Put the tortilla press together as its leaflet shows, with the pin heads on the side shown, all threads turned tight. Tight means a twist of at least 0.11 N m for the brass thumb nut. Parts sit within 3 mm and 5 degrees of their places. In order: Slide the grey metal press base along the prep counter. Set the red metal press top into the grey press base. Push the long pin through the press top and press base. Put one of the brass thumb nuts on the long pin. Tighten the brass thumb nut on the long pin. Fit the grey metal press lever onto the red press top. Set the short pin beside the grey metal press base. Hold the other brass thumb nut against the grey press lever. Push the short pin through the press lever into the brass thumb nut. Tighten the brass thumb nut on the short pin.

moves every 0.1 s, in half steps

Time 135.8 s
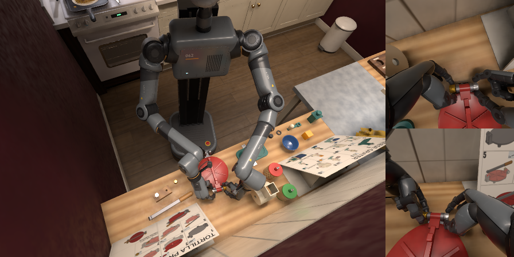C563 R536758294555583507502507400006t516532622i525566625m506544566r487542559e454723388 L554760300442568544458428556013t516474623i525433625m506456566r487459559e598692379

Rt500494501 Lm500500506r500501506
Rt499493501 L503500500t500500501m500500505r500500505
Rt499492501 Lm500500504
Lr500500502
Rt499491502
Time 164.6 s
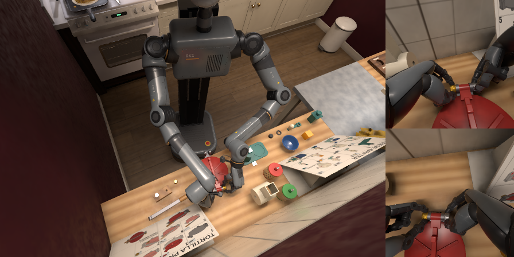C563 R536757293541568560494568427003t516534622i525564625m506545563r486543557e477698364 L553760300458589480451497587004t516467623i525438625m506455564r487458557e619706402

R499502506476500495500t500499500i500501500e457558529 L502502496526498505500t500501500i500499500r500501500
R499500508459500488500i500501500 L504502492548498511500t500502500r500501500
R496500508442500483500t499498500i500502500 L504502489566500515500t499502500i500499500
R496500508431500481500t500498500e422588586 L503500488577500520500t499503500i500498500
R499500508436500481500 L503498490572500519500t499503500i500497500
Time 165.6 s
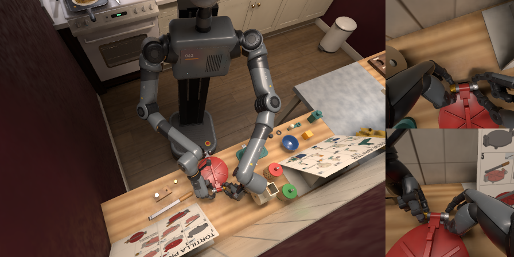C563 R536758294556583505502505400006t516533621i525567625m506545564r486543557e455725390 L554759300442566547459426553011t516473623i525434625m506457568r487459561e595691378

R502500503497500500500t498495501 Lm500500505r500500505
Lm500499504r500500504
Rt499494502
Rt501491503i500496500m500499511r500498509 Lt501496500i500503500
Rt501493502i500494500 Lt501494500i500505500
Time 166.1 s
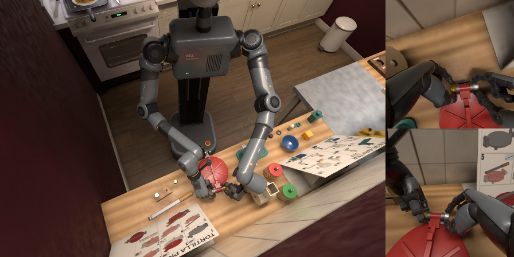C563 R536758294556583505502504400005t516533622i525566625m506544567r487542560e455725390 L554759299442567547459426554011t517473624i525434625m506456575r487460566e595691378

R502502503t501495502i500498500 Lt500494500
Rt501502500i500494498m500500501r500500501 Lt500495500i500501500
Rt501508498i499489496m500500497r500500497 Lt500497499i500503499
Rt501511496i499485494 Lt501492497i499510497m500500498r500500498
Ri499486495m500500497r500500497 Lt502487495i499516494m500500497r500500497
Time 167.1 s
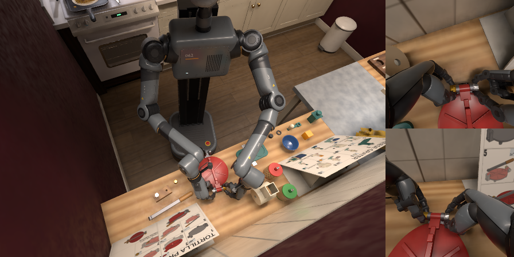C563 R536758294553583515501517402003t516534622i525563625m506544568r487541559e457722385 L554760299445576536455438564004t516468623i525439625m506456569r487459561e604694383

R501502492559500516500 L500500510432500483500
R501502492564498519500m500500497r500501498 L497502512425500483500t503484495m500500497r500499497
R501502494558498517500 L497502512434500485500e544538562
R503504498548500514500e571410442 L497504510446500488500m500500497r500499498e523536550
R500500500530500510500t502512496m500501499r500501499 L498504507465500493500e509528533
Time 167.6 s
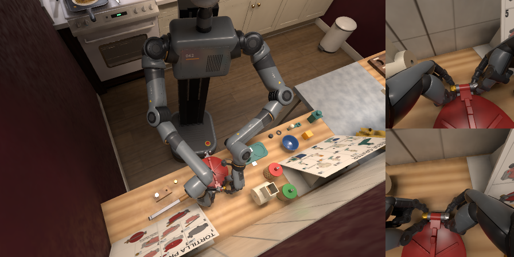C563 R536758293542571557495564423003t515534623i525563625m506544564r487542557e474701366 L554760300458589485450491586004t516468623i525439625m506456565r487458557e619703399

L498504504485500496500
L500504503
L500504503500500500500
hold
Rt503510497i499487496 Lt502488496i499513495m500499500r500499500
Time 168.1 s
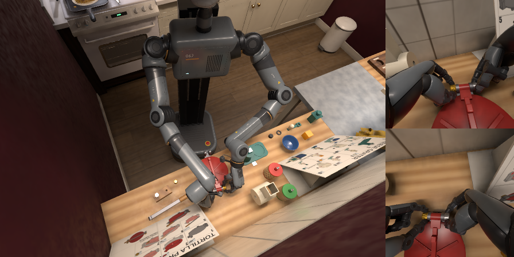C563 R536757293541569560494568427003t515534622i525564625m506545564r486543556e477698365 L553760300458588479450497587003t516467623i525438625m506456564r487458557e620705401

Rt501504499i499494499 Lt501495499i500506498
R498500504496498498500t500499500i500501500 L500504500506500501500t500501500i500499500m500501500r500501500
R499502506481498494500i500501500 L502502496524500505500t500502500m500501500r500501500
R498502507460500490500t500498500i500501499e435580546 L504502492544498509500t500503500i500499500
R496500508444500485500t500497500i500501500 L505500486564498515500t499503500i500499500e463468443
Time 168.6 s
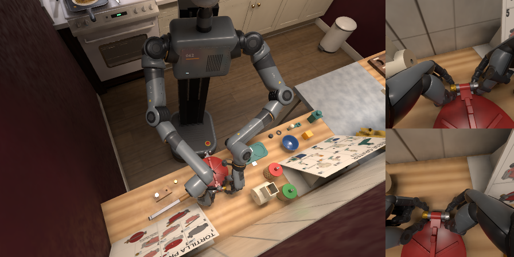C563 R536758294543575550497557418006t515533622i525567625m506545564r486543556e469707369 L554760300455589494450481585005t517468623i525436625m506456564r487458557e618701396

R496498508430502480500i500501500 L505500486577500520500t499505501i500497500e436470431
R499498508434500479500i500501500 L503498490574502519500
R502498509447500482500t500497501i500499500m500500502r500499502 L501496492562502516500t500502500
R502502506458500487500i500499500 L501500494548500511500m500500502r500500502
R502506506474500492500t499496501 L500500497528500507500t501501500m500500506r500501505
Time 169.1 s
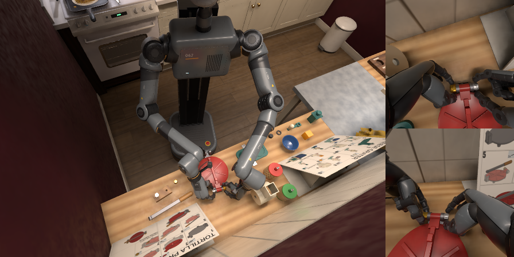C563 R536757294555583508502509400008t516531623i525567625m506545565r487542557e454723387 L554760300442569544458429556012t516473623i525433625m506456564r487458557e597692379

Rt499496500 Lm500501507r500500506
R505502504496500498500 Lm500500506r500501506
Rt498493501 Lm500500505r500501505
hold
Rt499492502 Lr500500502
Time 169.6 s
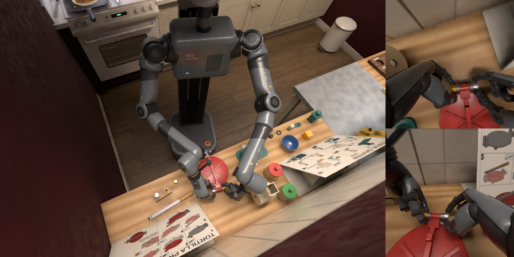C563 R536758294556583505502505400007t515532622i525567625m506545566r487542558e454724389 L554759299442567546459427554012t517474624i525433625m506457574r487460566e595692378

Rt501498502i499494500m500499509r500498509 Lt500495500i499506500m500499501
Rt501496502
Rt501495502i499494500 Lt500495500i499506500m500500501
Rt501501500i499494498r500500501 Lt500496500i500501499
Rt502507498i499489496m500500497r500500498 Lt500499500i500504499
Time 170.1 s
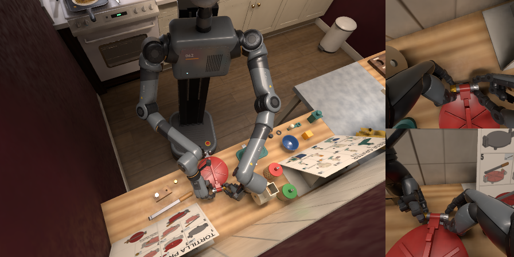C563 R536758294556583505502505400005t516532623i525563626m506544574r487540567e454724389 L554760299442567546458427554006t517469624i525437626m506456575r487460567e595692378

Rt502513496i499485494r500500497 Lt501494498i499510497m500500499r500500499
Rt502512496m500500497r500500497 Lt502488496i499515495m500500497r500500497
Rt502512496i499484494m500500497r500500497 Lt502485495i499518494
R502500503507500502500m500500497r500500497 L501498502490500497500m500500497r500500497
R503500500525500506500m500500497r500500497 L501496504471500492500m500500497r500500497
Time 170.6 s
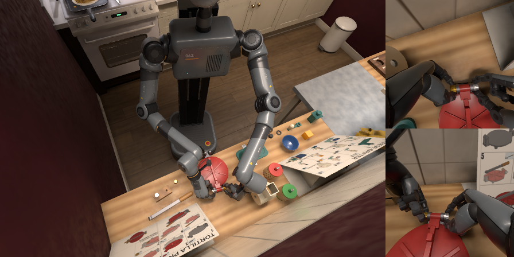C563 R536758294556583505502505400003t516534622i525563625m506544570r487540562e454724388 L554760299442567546458427554004t516468623i525439625m506456572r487460564e597692379

R503500498538500511500 L500498507454500489500m500500497r500500497
R504500495551498515500m500500497r500501497 L502498509439500485500t502490497i499513495m500500497r500500497
R502500493563498518500 L498500511428500481500t502488497i499513495m500500497r500500497
R501500494562498519500 L497502512430500483500t503485495i499515494m500500497
R503502498553498518500t503513496i499485495m500501498r500501499 L497502512439500485500t503484495m500500497r500499498
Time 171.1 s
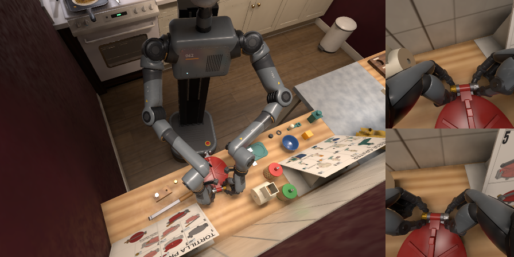C563 R536758293545576546498553415003t515533622i525562624m506544566r487541558e468709371 L554760300454589499451475583004t516469623i525440625m506456567r487460559e616701395

R502500499542500513500e569414451 L497504510452500489500m500500497
R498498501522500506500 L498504507474502495500i499516494r500499499
Rm500500499r500501499 Lt502486496m500499498r500499499
R499500506 L498502501497500500500
hold
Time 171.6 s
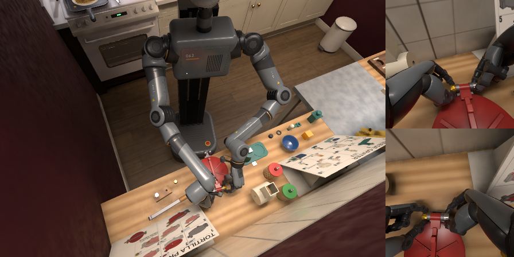C563 R536757293541568560494568427003t515534622i525563625m506545564r486542557e477697364 L553760300458589480451497587004t517467623i525438625m506455563r487458557e619706402

hold
R499500506498500501500t502508498i499489497 L500504500503500500500t501491498i499512496
R499500506494500499500t501502500i500497500 L500502500508498501500t500498499i500503499
R499502508478498494500t500499500i500501500e454556529 L502502496526498505500t500501500i500499500e496474471
R499502508459500488500t500498500 L504502492546500511500t500502500i500499500
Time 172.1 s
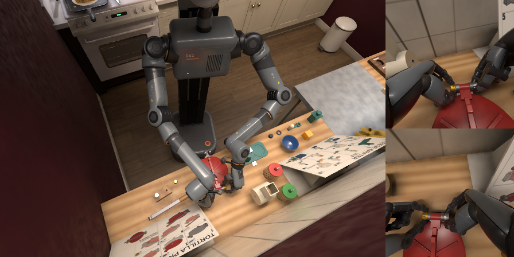C563 R536757293541571558495565424004t515534622i525564626m506545563r486543557e473702367 L553760301457589484450492586004t517467622i525437626m506455563r487458557e618704399

R496500508440502483500t500497500i500501499 L506502488566500515500t500502500i500498500e459468441
R496498508430500480500t500497500i500501499e419588585 L505500486579500519500t500503500i500498500e429468428
R498498511436500481500 L500498490572502519500t500503500i501496500
R502500509448500484500 L501496492559502516500
R503504508460500487500 L502500496546500511500i500497500m500501502r500501502
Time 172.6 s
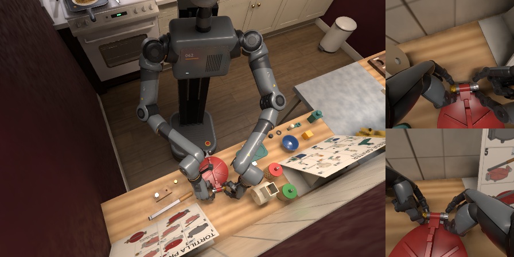C563 R536757294553584513501514401008t516531622i525567625m506545563r486543557e455722385 L554760300444573539457434561012t517473623i525433626m506455563r487458557e601695382

R504506505477500492500 L500498497525500506500i500499499m500501506r500501505
R502502503t499497501 Li500500499m500502507r500501505
Rt498496501 Li500501500m500501507r500501506
Rt498495501 Lm500500506r500501505
Rt498494501 Lm500499504
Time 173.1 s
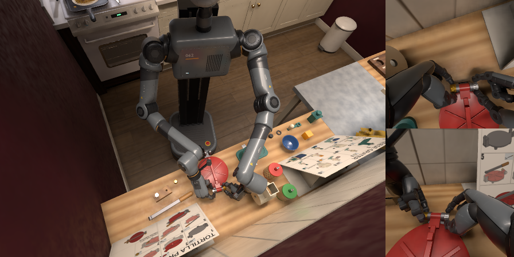C563 R536758294556583505502505400006t515534621i525567625m506545563r486543557e454724389 L554759300442566547459426553012t517473623i525433625m506457573r487460565e594692378

Rt501491502m500499506r500498505 Lt500501501i500502500r500500502
Rt502493502i500496500m500499512r500498510 Lt500497501i499506500
Li499506500
Lt500495500i499507500
Rt501498501m500500501 Lt500494500i500501499
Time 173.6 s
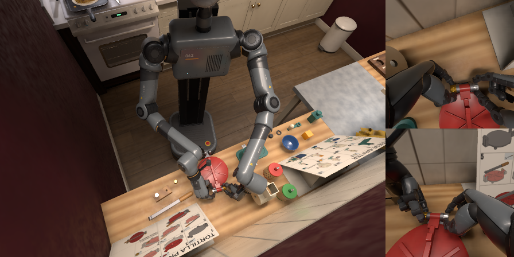C563 R536758294556583505502505400005t516532622i525565625m506544575r487540566e454724389 L554760299442567547459426553008t517471624i525437626m506456574r487460566e594692378

Rt501506499i499491497m500500497r500500498 Lt500495500
Rt502512497i499485495r500500497 Lt500498499i499507498
Rt502512496i499484494m500500497 Lt501493497i499516496m500500498r500500498
Rt502513496i499483494m500500497r500500497 Lt501486495i498522493m500500497r500500497
Rm500500497r500500497 Lt502483494i498523491m500500497
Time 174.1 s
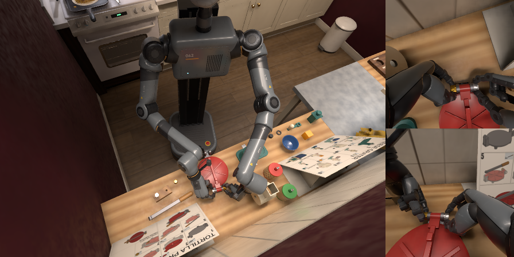C563 R536758294556583505502505400003t516534622i525563624m506544571r487541563e454724389 L554760299442567547459426553004t516468623i525439626m506456573r487460565e594692378

Rm500500497 L500498503m500500497r500500497
R503500500510498503500m500500497r500500497 L500498503485500496500t503483494m500500497r500500497
R503498498528498507500 L499498506466500491500m500500497r500500497
R503500498541500512500m500500497r500501497 L500496507452500489500m500500497r500500497
R504500495555500517500 L500498510435500483500t503485495i498519492m500500497
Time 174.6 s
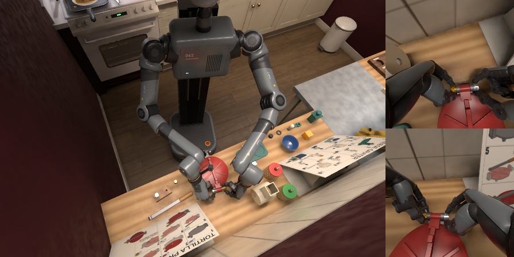C563 R536758294552583520501523403003t515534622i525563624m506544567r487541559e457720382 L554760299446578531455442568004t516468623i525440625m506456568r487460560e606697385

R502500493566500521500m500500497r500501498 L498500511424500479500t503483495i498521492m500500497r500499497
R501500494562498519500 L497502512430500483500t503481494i498519492m500500497
R502502496552498516500 L497504512440500487500t503482495
R500502500536500511500e563428458 L497504510457502489500i498520492m500499498r500499499
R500498503516500505500t505514495i499485495m500501499r500501500 L496504505479502496500
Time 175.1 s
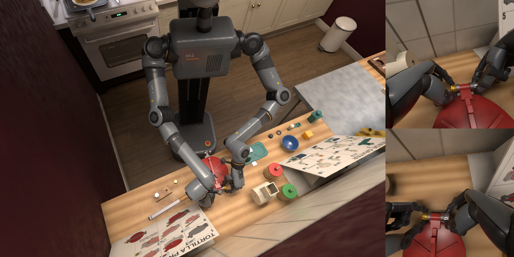C563 R536758293541569559495566425003t514534622i525562624m506544564r487542557e476699365 L554760300458589482450494587004t517467623i525439626m506456564r487459557e618707401

hold
hold
hold
Rt502506499i499491498 Lt501492498i499512496
R499502506494500499500t500499500i500499500 L499502498506498501500t500501500i500501500
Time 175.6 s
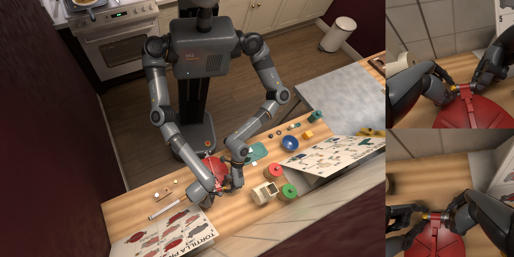C563 R536757293541569560494567426003t515535622i525564625m506545563r486543557e477697364 L554760301458589481451496587004t517467623i525437626m506455563r487458557e618707402

R500502507475500494500t500499500i500501500e454560529 L501502494525498506500i500499500e496474471
R499502508459500488500t500498500i500501500 L503502490547500513500t500502500i500499500
R496500508442500483500 L505502486566500515500t500502500i500498499
R496500508431500481500i500500499 L505502486578500517500t500503500i500497499
R499498508437500482500t500499500 L502500489570500517500t500506500i501494499m500501504r500501504
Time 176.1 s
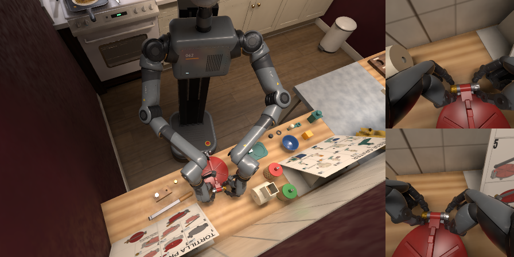C563 R536758294548583529500534406006t515533622i525566625m506545563r486543557e460716378 L554761300449583520453453574010t517471623i525435626m506455563r487458557e611698389

R500498507448500484500i500499499 L501498492559500516500t500507500i500497499m500500506r500501505
R500502507458500487500 L501498494547500513500i500499500m500500506r500501505
R502500506476500491500 L500498497526502508500t500500501i500501500m500500506r500501506
L500498500508502501500t500497501i500501500m500500505
R502500503496500498500t499497500 Li500501500m500500504
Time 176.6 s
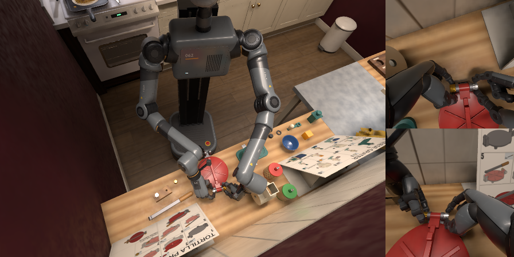C563 R536758295556583505502505400005t515534621i525566624m506545563r486543557e454724389 L554759300442566547459426553014t517475624i525432625m506456573r487460566e595691378

Rt499497501i500500501
R503500500t499496501 Li500501500r500500501
Rt502495502i500499500m500499512r500497510
Rt503501501i500495498m500499509r500498508 Lt500496500i500504500
Rt503507499i499489497m500500504r500499503 Lt500494500i500506500
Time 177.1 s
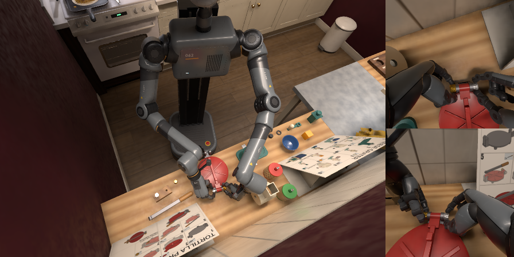C563 R536758294556583505502505400004t516534622i525565624m506544572r487540564e454724389 L554759299442567547459426554010t517472624i525435625m506456574r487460567e595691378

Rt502512497i499486496m500500497r500500497 Lt500494500i500506500
Ri499487496r500500497 Lt500494500i500501500
Rt502514496i499485495m500500497r500500497 Lt500494499i500500499
Rm500500497r500500497 Lt500495498i499509497
Rm500500497 Lt501489496i498517495m500501498r500500497
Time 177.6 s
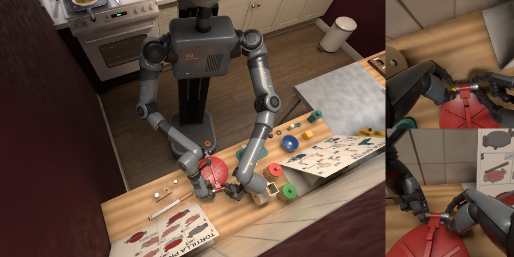C563 R536758294556583504502504400002t515535622i525564624m506544567r487540559e454724389 L554759300442567547459426554004t516467624i525436625m506456574r487460567e595691378

Rm500500497r500501498 Lt502484494i498523492m500500497
R503500500503498500500 L501500502494500499500t502483494m500500497r500500497
R502500499519500506500 L501498502478500494500m500500497r500500497
R502500496533500511500m500501499r500501499 L501498504460500490500t503483494i498520492m500500497r500500497
R504500495545500514500t503511497i499487496 L500498507446500485500t504482494m500500497r500500497
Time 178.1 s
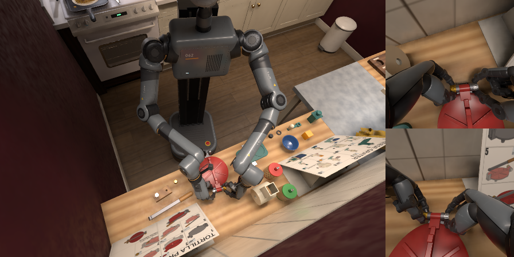C563 R536758294553583515501517402002t515535622i525564624m506544564r487542557e456721384 L554760299445576535456438564004t516467623i525438625m506456570r487460562e604694383

R502502493559500516500t503506498i500493498m500501499r500501499 L500500510432498483500
R501502492566498518500t503509497i499491497 L498506514427500482500m500500497r500499497
R502500493558498517500t504511497i499489497 L497508512434502485500
R504498495546498515500t504513496i499487496e577412443 L496508511445500486500
R500496497530500510500t504515495i499485495 L496506508464500492500i499518493m500500497r500499498
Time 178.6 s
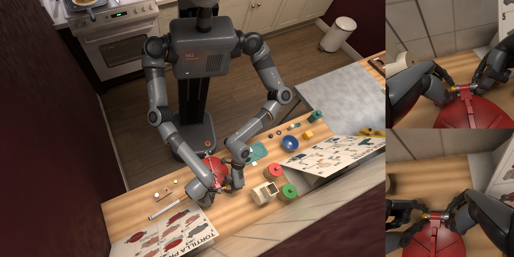C563 R536758294541570559495566425003t515535622i525565624m506545563r486543557e474701366 L553759300458589482450494587003t516467623i525438625m506456566r487459558e618704399

Rt504514495
hold
hold
Rt504511497i499486496 Lt503485495i499517493m500499500r500499500
R500500500494500499500t501504499i499494499 L502508499506500501500t501494499i499507498
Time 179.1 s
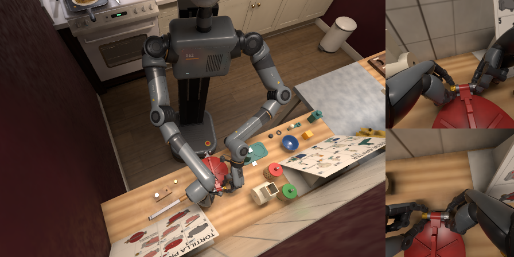C563 R536758294541569560494568427003t515536622i525565625m506545563r486543557e477698365 L553759301458589480451497587003t516466623i525438625m506455563r486458556e619706401

R500500503478500494500t500499500i500501500 L502508496524500505500t500501500i500499500m500501500r500501500e496476475
R498500504462500489500t500499500i500501500 L504506492543498511500t500501500i500499500m500501500r500501500e489460456
R498500507449500485500t500498500i500502500 L504506489558498514500t500502500i500499500
R498500507444500485500 L504504489566500515500t500502500i500498500
R500500507445500483500e431558561 L503500490564502515500t500504500i500496500m500500501r500500501
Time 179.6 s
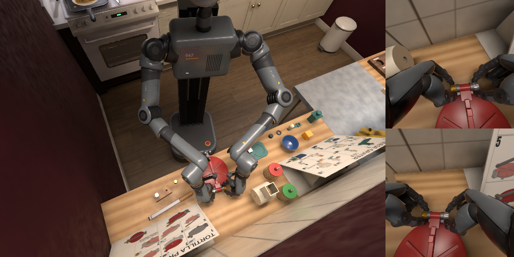C563 R536758294548582530499534406007t515533622i525568625m506545563r486543557e460714376 L554760300448583520453453575008t516470623i525435626m506456563r487458556e614697390

R502500506454500485500 L501496492554502515500t500505500m500500505r500501505
R501500504470500490500t500498500i500499500m500500501r500500501 L499496496532500509500t501505500m500500508r500500506
Ri500498500 L500498500511500502500t501502500i500500499m500500508r500501506
R501500502i500498500 Lm500500506r500501505
Rt500497501 Lt500499500r500501504
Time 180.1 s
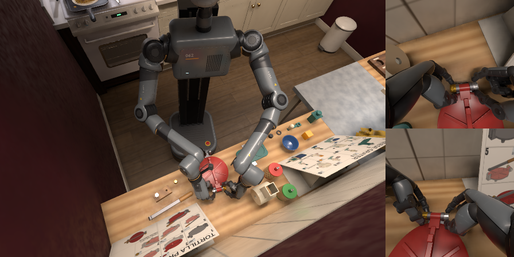C563 R536758294553584515501517401006t515533622i525567625m506545564r486543557e454719383 L554760300444575536456437564013t517475623i525433625m506456573r487460564e605693383

Lm500500502
hold
Rt502494502i499495500m500499511r500498509 Lt500496500i500503500
hold
Rt502497501i500499500 Lt500496500i500504500
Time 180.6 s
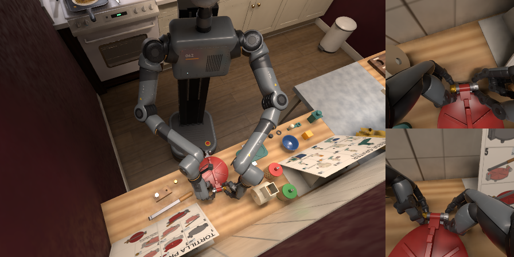C563 R536758294553584515501517401005t516532623i525564626m506544574r487541565e453719383 L554760300445575536456437564008t517471623i525436625m506456575r487460566e605693383

Rt501505499i499493497m500500501r500500501 Lt500496500i500504500
Rt502513496i499486494m500500497r500500497 Li500499500
Rt502518494i498481492 Lt500501500i500501500
Rm500500497r500500497 Lt500493498i499509497m500500499r500500499
Rm500500497r500500497 Lt501485495i498517494m500500497r500500497
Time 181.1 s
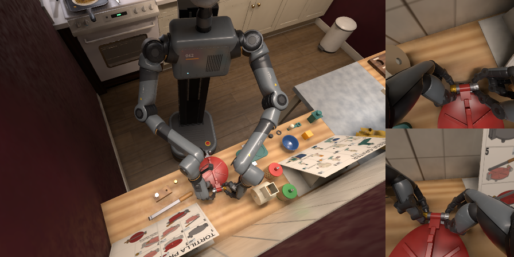C563 R536758294553583515501517401002t515534622i525563624m506544571r487541563e454720383 L554760300444575536456437564005t517468623i525437625m506456574r487460566e605693383

Rm500500497 Lt502480493i498520492
Rm500500497r500500497 Lm500500497r500500497
R500500500512498503500m500500497 L501500502485500496500m500500497r500500497
R502500496537498510500m500500497r500501497 L501500504459500488500m500500497r500500497
R502500493554500515500 L500500510438500484500m500500497r500500497
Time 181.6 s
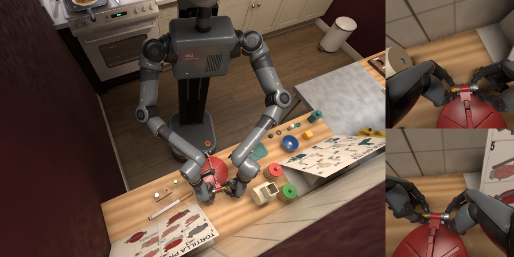C563 R536758294550582530500534406002t514534622i525563624m506544566r487541558e457716379 L554759299449584520453454575004t516468623i525440624m506456569r487460561e610695386

R501500492559500519500i499482494m500500497r500501498 L500504513432500483500m500500497r500500497
R500500497548498514500 L498504511446500488500
R498500501 L498502507474500495500m500500497r500499498
R498500504507500502500 L498502504492500499500
hold
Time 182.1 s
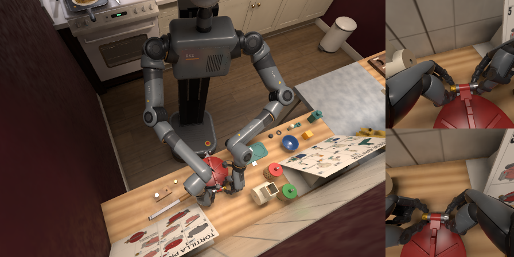C563 R536757293544575550497557418002t513534622i525562624m506544563r487542557e468705368 L554760300455589493451482585003t516467622i525438624m506456565r487459557e618701396

Lt504482494m500499498r500499499
Rt503508497i499491497 Lt502491498i499510497m500499499
Rt500499500i500499500 L500500500500500500500t500501500i500501500m500500501r500501500
R498502507490498497500i500501500 L500500497512500503500i500499500r500501501
R499504508472498493500t500498500i500501500 L502502493532500509500t500502500i500499500
R497504510460500490500t500497500i500501499 L502500493546500511500t500502500i500498500e474464455
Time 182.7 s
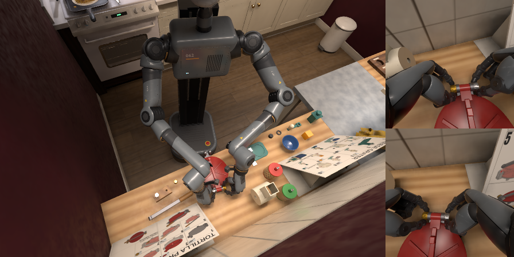C563 R536758294546579540499546411005t513533622i525566625m506544563r487542557e464709371 L554760300451587507452467581007t516470623i525437625m506456565r487459558e617699394

R499500508456500488500 L502498493551500512500
R499500506464500489500 L501496494540500510500
Ri500499500 L499496498519502506500
Lt500501500
R501500502 Lm500501502r500500502
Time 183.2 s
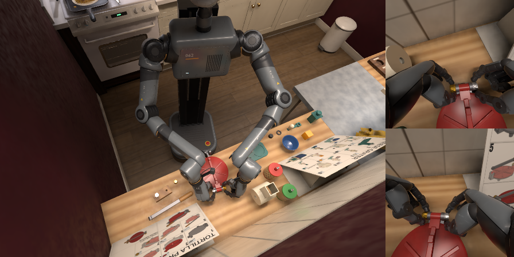C563 R536758294550583524501527404008t514531622i525566624m506544563r487542557e456717379 L554760300447580527455446571009t516471623i525435625m506456565r487459558e610694386

hold
Lm500500502
Rt503501502i500503501m500500511r500498510 Lt501497501i499505500m500499508r500500508
L500500500
Rt503502501 Li500501500
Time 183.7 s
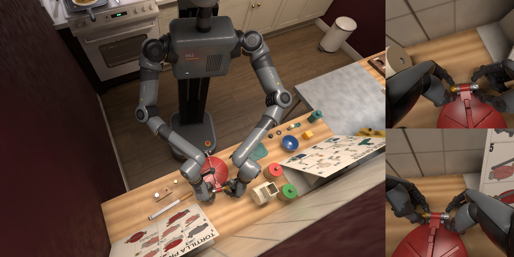C563 R536758294550583524501528404007t516532624i526569625m506544573r487540566e456717379 L554760300447580526454447571007t516470624i525437626m506456574r487460566e610694386

Rt501504500
Rt500505500m500500501 Lt501491497i499512496m500500499r500500499
Rt500501500i500499500 Lt502481494i498522492m500500497r500500497
Rt501506498i500492498m500500499r500500499 Lt503478492i498525490
Rt502514494i499484495m500500497r500500497 Lt503478492i498525489m500500497r500500497
Rt503524490i498477491 Lt505475490i498526488m500500497r500500497
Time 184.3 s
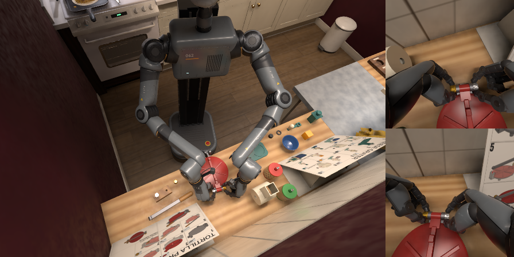C563 R536758294550583524501528404002t516535623i525565624m506544573r487540565e456717379 L554760300447580526454447571003t515467623i525439625m506456571r487459563e610694386

R500500500t503525489i498477491m500500497r500500497 Lt505475490m500500497r500500497
R499500498507500502500m500500497r500500497 L500502503493500498500m500500497r500500497
R499500496519500506500m500500497r500500497 L499502506478500494500m500500497r500500497
R499500496528500507500i498477491m500500497r500500497 L499502506467500492500
R499500496532500509500t505524490m500500497r500500497 L499502506464500492500m500500497r500499497
